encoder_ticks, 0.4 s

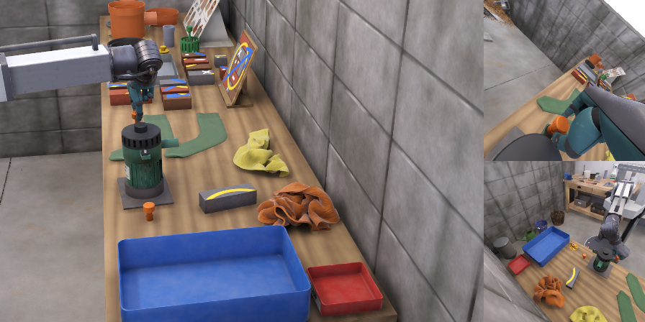R joints -24 91 222 37 -89 -86, 635 387 215, -1 0 -100, -36 93 0, 10, tips 15 25 122, 15 69 123, 7 32 70, -8 28 66, -17 31 57. Torso joints 700. Base. Camera 982 -1387 990, -2 89 -46, 100 3 1
1773,3087,222,2469,1031,1066,10,15,25,122,15,69,123,7,32,70,-8,28,66,-17,31,57,700,0,0,2048

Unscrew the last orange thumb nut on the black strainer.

1752,3089,149,2365,1290,1476,19,15,20,122,15,76,123,7,34,80,-9,29,71,-17,30,63,699,0,0,2048
